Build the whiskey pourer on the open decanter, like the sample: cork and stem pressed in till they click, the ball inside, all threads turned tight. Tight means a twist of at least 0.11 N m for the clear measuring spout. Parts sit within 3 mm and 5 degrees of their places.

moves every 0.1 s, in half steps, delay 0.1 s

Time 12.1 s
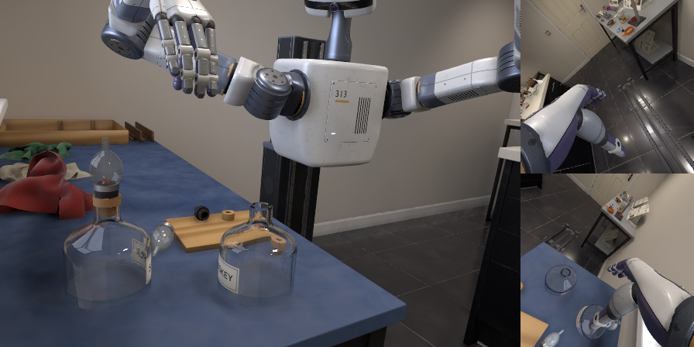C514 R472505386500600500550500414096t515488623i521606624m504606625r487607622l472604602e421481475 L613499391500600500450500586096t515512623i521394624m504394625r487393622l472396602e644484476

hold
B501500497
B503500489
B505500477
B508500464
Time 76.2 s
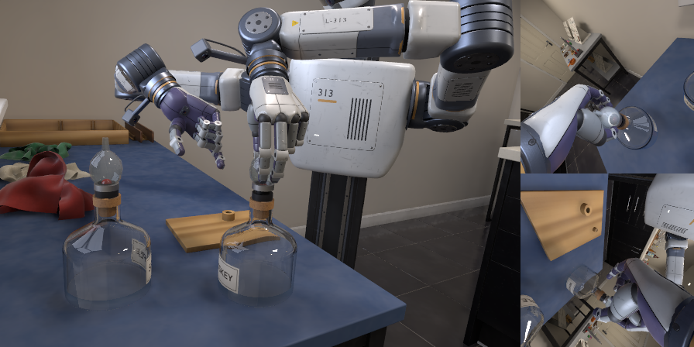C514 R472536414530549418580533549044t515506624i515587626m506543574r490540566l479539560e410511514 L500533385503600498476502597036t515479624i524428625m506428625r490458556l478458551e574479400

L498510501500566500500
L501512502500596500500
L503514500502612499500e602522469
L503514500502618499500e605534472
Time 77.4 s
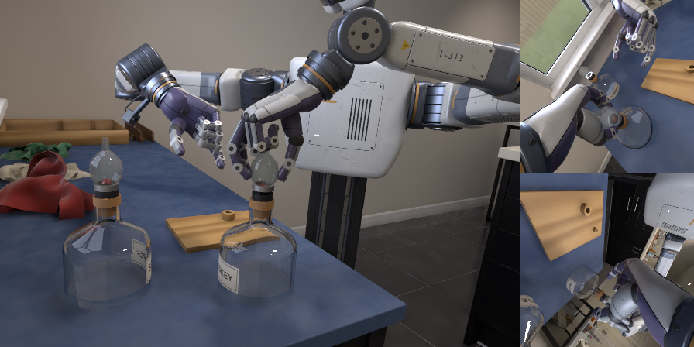C514 R472536414529549418580533549044t515506624i515587626m506543574r490540566l479539560e410511514 L500533385498600497599502489036t515479624i524428625m506428625r490457556l478458551e606497390

L500514497502608499500e422546500
L499514496502616499500e396532510
L499514496502620499500e375512521
L498514497502620499500e366488536
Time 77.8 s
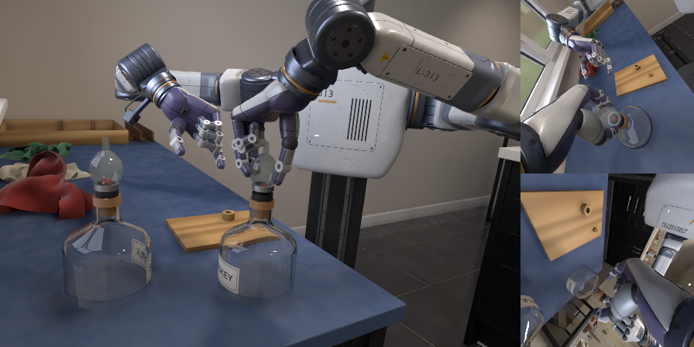C514 R472536414529549418580534549044t515506624i515587626m506543574r490540566l479539560e410511514 L500533385497600500565502424036t515479624i524428625m506428625r490457556l478458551e591504390

L499510498502602499500e381466542
L499506498502578499500e408466544
L499504498502560499500e422470543
L500502497502542499500
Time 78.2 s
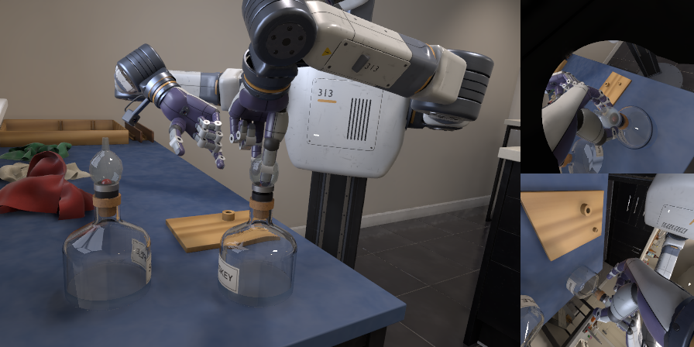C514 R472536414529549418580533549044t515506624i515587626m506543574r490540566l479539560e410511514 L499533385497600502506502400036t515479624i524428625m506428625r490457556l478458551e568499397

Le469484519
L500504497500506500500
hold
hold
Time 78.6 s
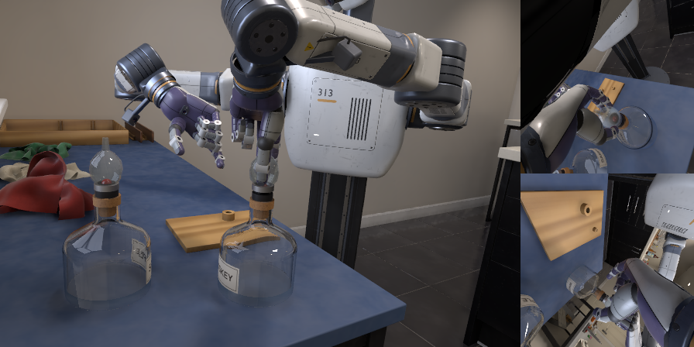C514 R472536414530549418580533549044t515506624i515587626m506543574r490540566l479539560e410511514 L499533385498600502492502400036t516479624i524427625m506428625r490457556l478458551e561495401

L499500498
hold
hold
hold
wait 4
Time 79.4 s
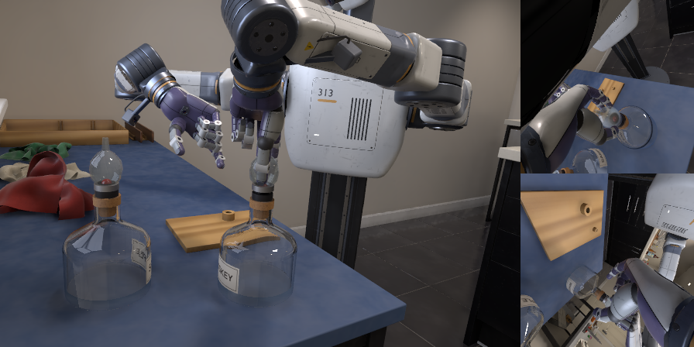C514 R472536414530549418580533549044t515506624i515587626m506543574r490540566l479539560e410511514 L499533385498600502492502400036t516478624i525427625m506427625r490457556l478458551e561495401

L500502500t501484497m499509498
L502504499500502500500t501493499i499505499m500504499
Lt500501500i500499500m500499500
L499504498502494499500t500502500i500497500m500497500
L500502500500468497500t500504500i500496500m500496500
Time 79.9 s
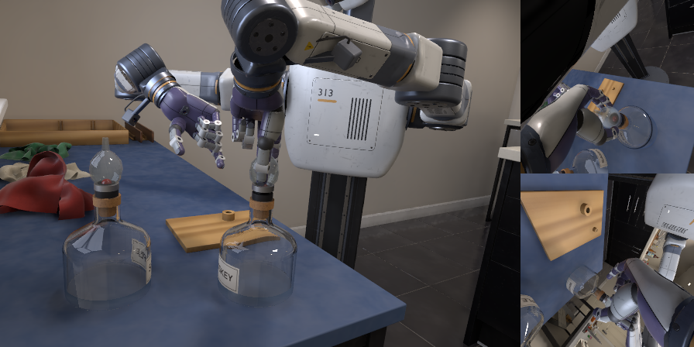C514 R472536414530549418580533549044t515506624i515587626m506543574r490540566l479539560e410511514 L499533385498600502491502400039t516480624i524426625m506426625r490457556l478458551e561495401

L500500500498436497500t500507500i500494500m500493500r500501502l500501502e583490463
L503496500496408498500t500505500m500496500r500502506l500501503
L504494502498390497500i499498500r500501505l501503504
L502494503500384500500r500501503l501501505e632472471
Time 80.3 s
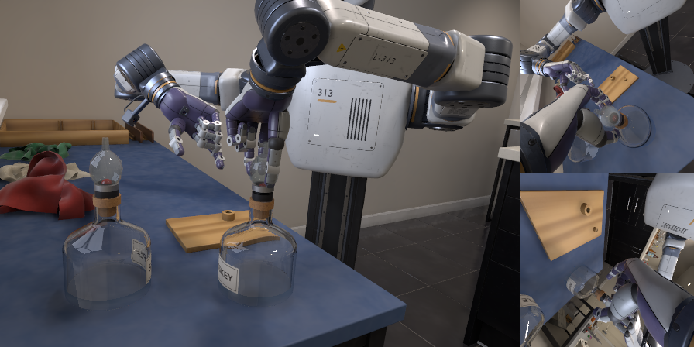C514 R472536414530549418580533549044t515506624i515587626m506543574r490540566l479539560e410511514 L499534385500600499538499408051t515486624i524420625m506420625r490459560l478460554e574494395

L501498502500382500500r500500502
L501498502500384503500r500500502l500500503e602436504
L500498503500388503500r500500502
L500498500500394503500r500500502l500500502e546394540
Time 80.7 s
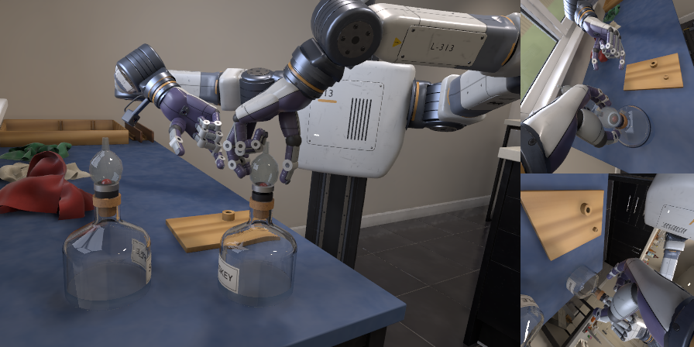C514 R472536414530549418580533549044t515506624i515587626m506543574r490540566l479539560e410511514 L499533385501600499593498463051t516486624i523420625m506420625r490459563l479461558e597486392

L498500501500400503500r500500502
L498498501498404501500r500500502
L500500503498406501500e440358605
L501498502498406501500r500501501
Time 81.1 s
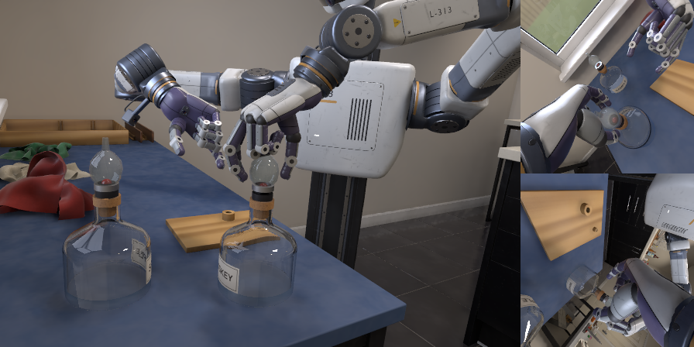C514 R472536414530549418580533549044t515506624i515587626m506543574r490540566l479539560e410511514 L499533385501600500595499531051t516486624i523420625m506420625r490459565l478461560e601463402

L502498499498404501500e395396632
L500498497499404498500e406442601
L500500497499402498500e425482556
L499500498498394501500e438512515
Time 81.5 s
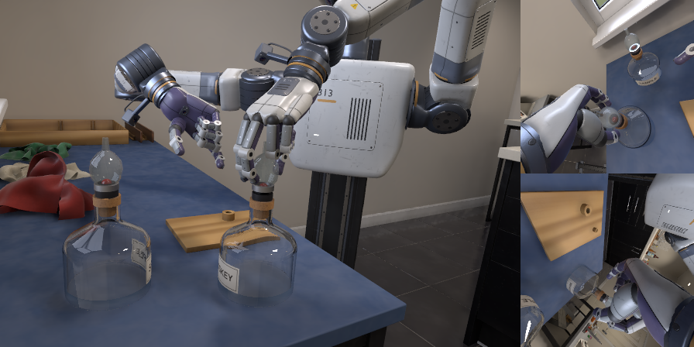C514 R472536414530549418580533549044t515506624i515587626m506543574r490540566l479539560e410511514 L499533385501600501556499583051t516486624i523420625m506420625r490460566l479461560e583442426

L499500498498392501500e445534485
L497500500499400498500e452550464
L498500501500426497500e463548463
L500502503500462497500
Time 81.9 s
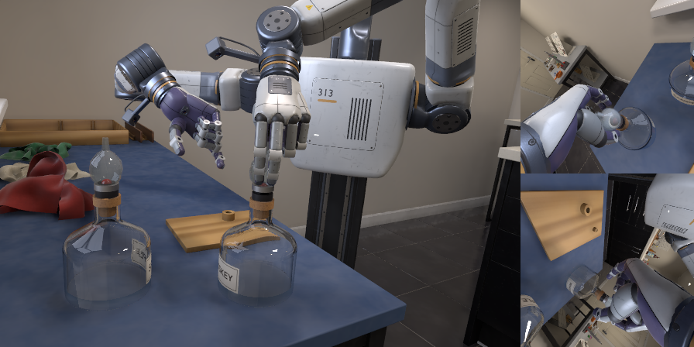C514 R472536414529549418580533549044t515506624i515587626m506543574r490540566l479539560e410511514 L499533385500600500489500599051t516486624i523420625m506420625r490460566l479461560e572447425

L501502502500488500500
hold
hold
L498500501t499495500i500505500m500505500
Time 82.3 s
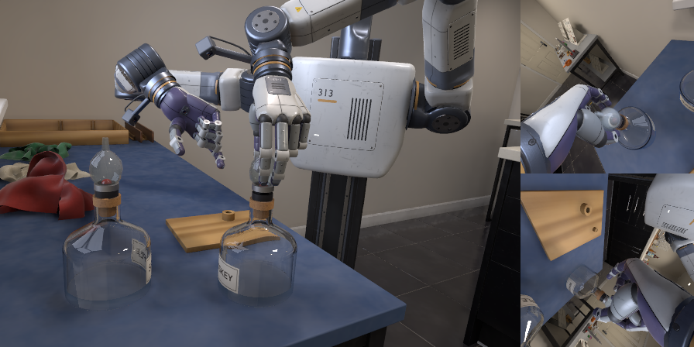C514 R472536414530549418580533549044t515506624i515587626m506543574r490540566l479539560e410511514 L499533385500600500479500598051t516486624i523420625m506420625r490460566l479461560e570451423

hold
Lt500495500i500505500m500505500
Lt500496500i500505500m500505500
Lt500501500i500501500m500501500
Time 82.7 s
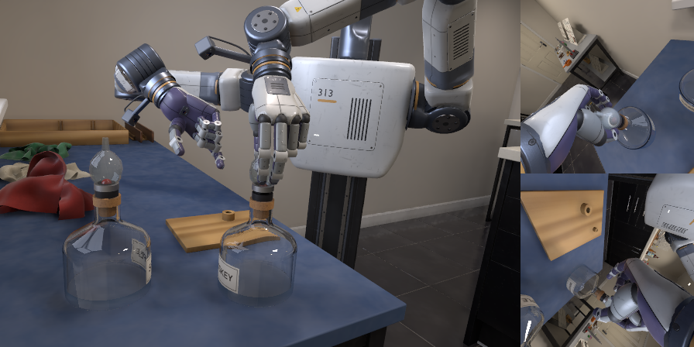C514 R472536414530549418580533549044t515506624i515587626m506543574r490540566l479539560e410511514 L499533385500600500480500598040t515482625i523426626m506427625r490460566l479461560e570451423

Lt500495499i500502499m500502499r500500499l500500499
Lt501487498i500505499m500504499r500500497l500500497
Lt502480495i499509498m500508497l501500497
L500500500500504500500t502481496r500500497e505504491
L500504500500528500500t502480495i499511498m500510497r500500497l501499498e537518459
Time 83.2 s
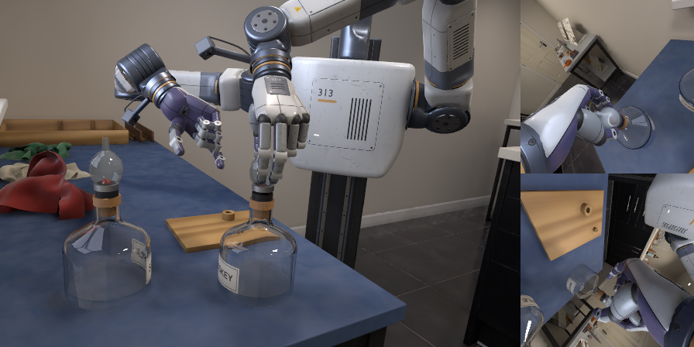C514 R472536414530549418580533549044t515506624i515587626m506543574r490540566l479539560e410511514 L499533385500600500480500598037t515480624i524427625m506428625r490460564l479461557e570451423

L500508500502560499500l501500498e576542421
L502510499503590500500t501481496r500500497l500500498e601554409
L502510499503610500500r500500497l500500498e611552421
L500510500501614502500e603548440
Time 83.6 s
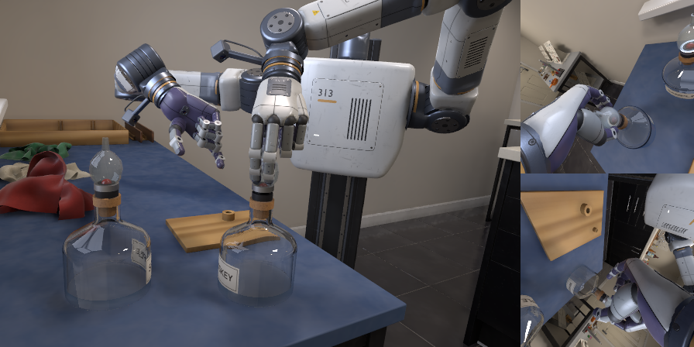C514 R472536414530549418580533549044t515506624i515587626m506543574r490540566l479539560e410511514 L499533385500600500515500599036t515479624i524428625m506428624r490460561l479460555e582457410

L498512501500612500500r500499498l500499498e591558447
L500510500501604502500e574568452
L500510500503598500500e557582453
L500510500503590500500r499499499l500499499e538594455
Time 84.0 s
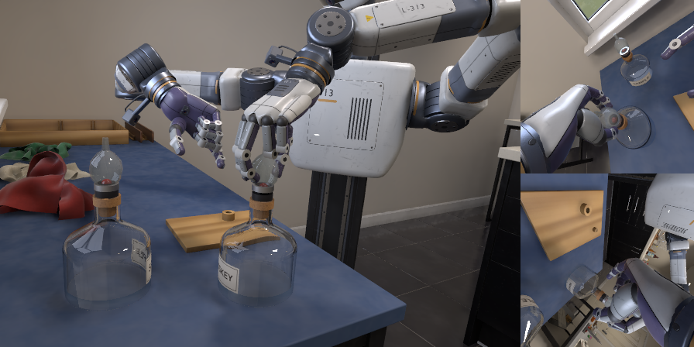C514 R472536414530549418580533549044t515506624i515587626m506543574r490540566l479539560e410511514 L499533385500600500579500561036t515479624i524428625m506428624r491460558l479459553e600467400

L500510500502588499500
L500510500502588499500
L500510500503592500500t502480495r500499499l500500499
L500510500503600500500
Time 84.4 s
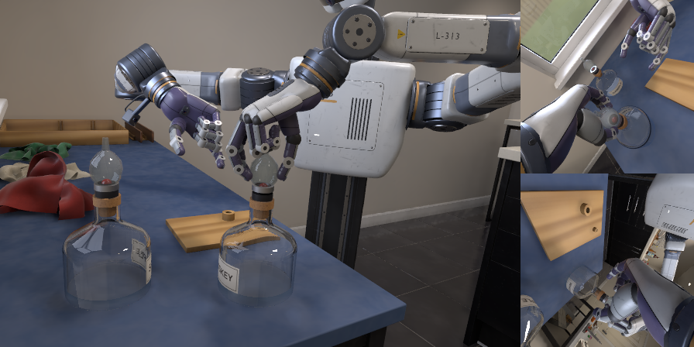C514 R472536414529549418580533549044t515506624i515587626m506543574r490540566l479539560e410511514 L499533385501600500600499496036t515479624i524428625m506429624r490459557l478458552e604490391

L499510498502608499500e431562493
L497510500502614499500e400544502
L498510501502618499500e381528514
L498510501502620499500e374510530
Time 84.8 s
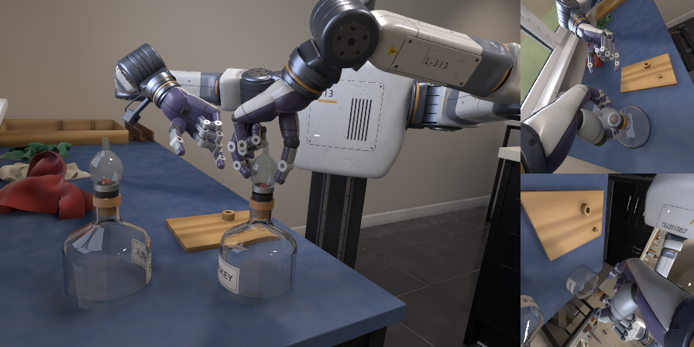C514 R472536414529549418580533549044t515506624i515587626m506543574r490540566l479539560e410511514 L499534385500600500578499438036t516479624i524428625m506429624r490458556l478459551e592498390

L498510501502614499500e372486544
L498506501502586499500
L498504501502556499500
L500502500500540497500
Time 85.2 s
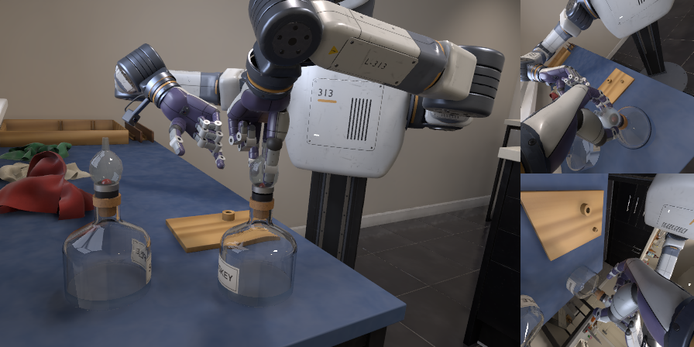C514 R472536414529549418580533549044t515506624i515587626m506543574r490540566l479539560e410511514 L499534385500600500516500401036t516480624i524428625m506429624r490458556l478459551e569497397

L500502503500536497500e451486528
L498500501499530498500e462472527
L498500501500518500500
hold
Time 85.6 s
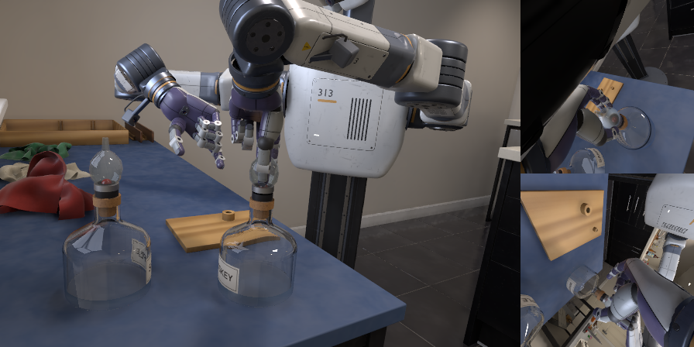C514 R472536414530549418580533549044t515506624i515587626m506543574r490540566l479539560e410511514 L499534385501600500491501400036t516480624i524428625m506429624r490458556l478459551e560494402

hold
Lt499480496m500508498r500499499
Lt499483496i499509498m500507498
Lt500493499i499504499m500503499r500499500
